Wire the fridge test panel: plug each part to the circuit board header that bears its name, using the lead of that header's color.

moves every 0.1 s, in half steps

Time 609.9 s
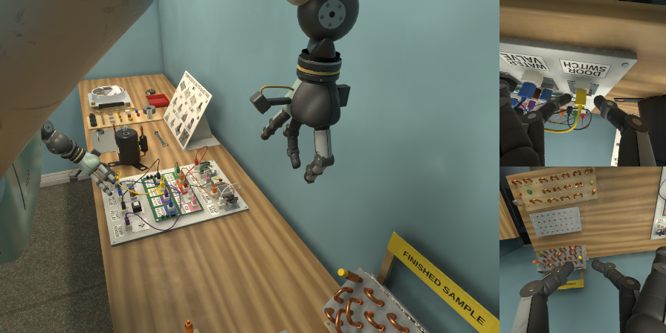C532 R528570367499600500463500593026t500477645i523603629m500521647r477603629e490489301 L378689523563575522460507591034t500526644i523397629m500475646r477404634e315585450

L496494493
L484474488
L473450479
L467426471497502500500
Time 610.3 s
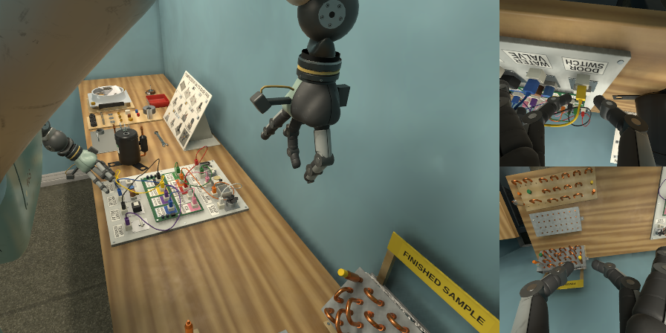C532 R528571367499600499463500593026t500477645i523603629m500521647r477603629e490489301 L376684522562575522459507591033t500526645i523397629m500475646r477407636e312582448

L467406462496502501500
L477394452494502509500
L492392448492502514500e470394485
L512394442489504520500e483370506
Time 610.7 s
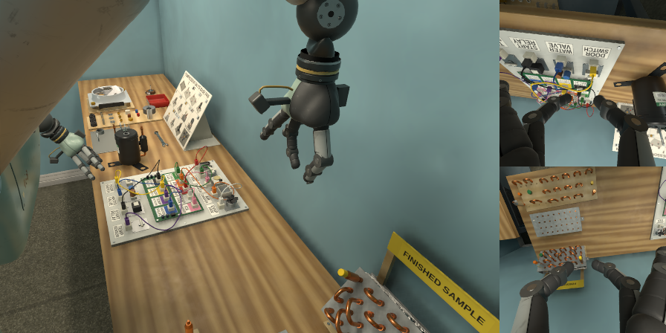C532 R527570366499600500463500593026t500477645i523603629m500521647r477603629e490489301 L371663513557580519459507591033t500526645i523397628m500475646r477397628e303563441

Re499500501 L527398437488504521500e496376507
L539402434490502521500e510374513
L546410433492502517500e519382515
L554418430496502510500e516416501
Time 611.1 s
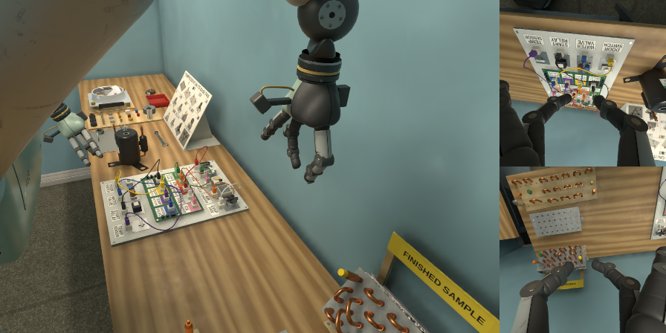C532 R528571367499600499463500593026t500477645i523603629m500521647r477603629e490488301 L377644502545588513459507591033t500526645i523397628m500475646r477397628e305536443

L556426434e504454484
L550438443500500500500e500476483
L543450453e501484493
L532468467500502500500
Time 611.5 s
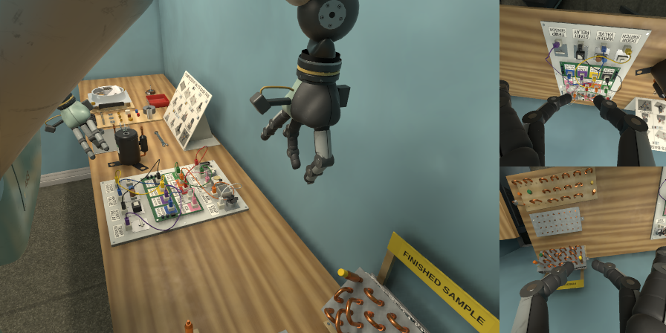C532 R528570366499600500463500593026t500477645i523603629m500521647r477603629e490488301 L389630489542590512459507591033t500526645i523397628m500475646r477397628e305528440

L522480480
L514488488
L507492493
hold
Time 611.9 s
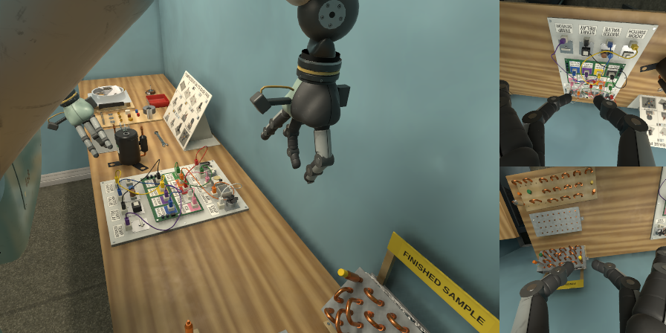C532 R528571367499600500463500593026t500477645i523603629m500521647r477603629e490488301 L394626485542590512460507591033t500526645i523397628m500475646r477397628e306527441

L500498494
hold
L499498496
hold
hold
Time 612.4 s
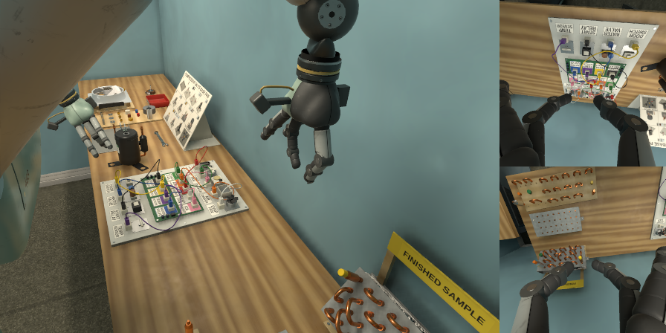C532 R528570367499600500463500593026t500477645i523603629m500521647r477603629e490488301 L394626485543590512460507591033t500526645i523397628m500475646r477397628e306527441

L487518502501500499500
L476542507503500497500
L465562510503500494500e496520499
L458574512503500491500e506500514
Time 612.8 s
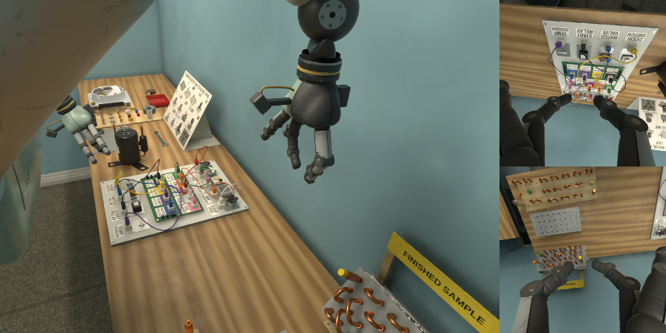C532 R528570367499600500463500593026t500477645i523603629m500521647r477603629e490489301 L390634487544589513460507591033t500526645i523397628m500475646r477397628e305530440

L454580513504500493500e517486534
L452584515504500493500e526488553
L455586515504498493500e531502563
L452584515504498493500e525522558
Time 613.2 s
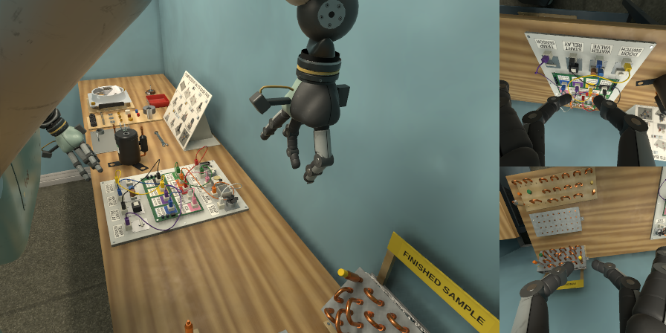C532 R528570367499600500463500593026t500477645i523603629m500521647r477603629e490488301 L381650490548586514461507592033t500526645i523397628m500475646r477397628e310528451

L454578513504500493500e510544538
L458568512504500496500e499554518
L470550508503498497500e497544511
L480532503
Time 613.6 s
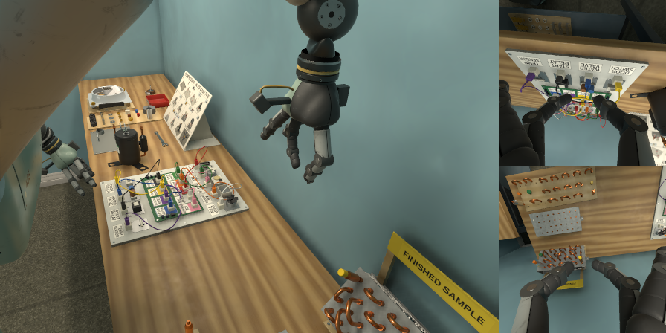C532 R528570367499600500463500593026t500477645i523603629m500521647r477603629e490488301 L371668493552584517461506592033t500526645i523397628m500475646r477397628e311538456

L490518502501500499500
L494510500
L497504500
hold
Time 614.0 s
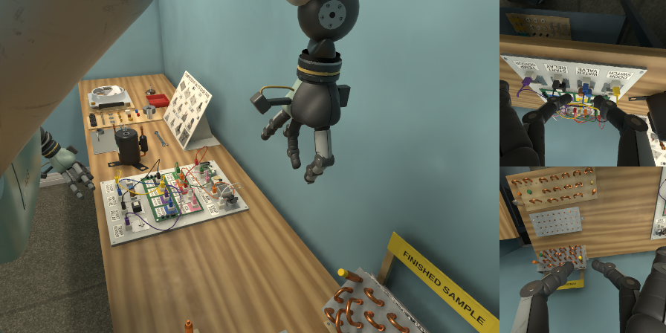C532 R528571367499600500463500593026t500477645i523603629m500521647r477603629e490488301 L369671494553583517461506592033t500526645i523397628m500475646r477397628e311540457

hold
hold
hold
hold
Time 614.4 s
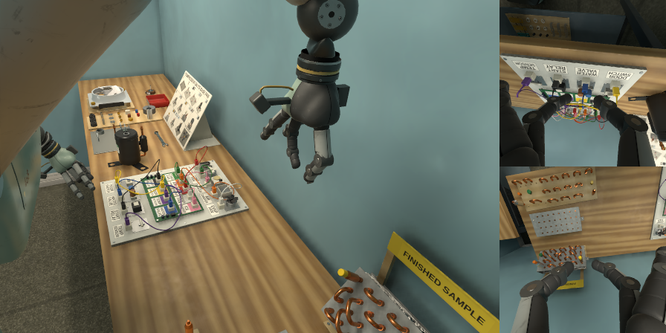C532 R528570367499600500463500593026t500477645i523603629m500521647r477603629e490488301 L369671494553583517461506592033t500526645i523397628m500475646r477397628e311540457

hold
hold
hold
hold
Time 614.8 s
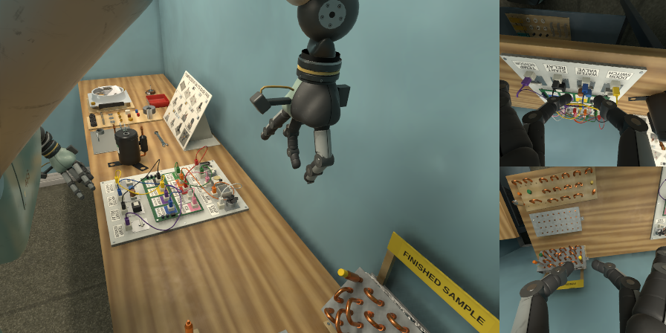C532 R528570367499600500463500593026t500477645i523603629m500521647r477603629e490488301 L369671494552583517461506592033t500526645i523397628m500475646r477397628e311540457

hold
hold
hold
hold
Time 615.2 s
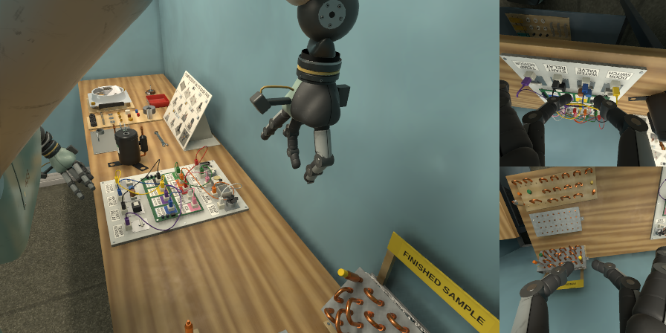C532 R528570367499600500463500593026t500477645i523603629m500521647r477603629e490488301 L369671494552583517461506592033t500526645i523397628m500475646r477397628e311540457

done
